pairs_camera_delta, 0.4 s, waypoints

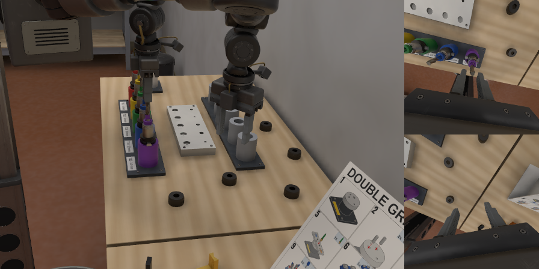R 71 -3 1065, -6 88 47, 82 32 -48, 58. L -149 -108 1262, -6 88 48, 21 48 -85, 25. Base. Camera 738, 6 -88 -47

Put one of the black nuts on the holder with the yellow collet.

R: position x=+106 y=+92 z=+53 rotation rx=+1.0 ry=-11.7 rz=-6.4 grip=+8 | L: position x=+2 y=-87 z=+86 rotation rx=+0.0 ry=-0.1 rz=+0.1
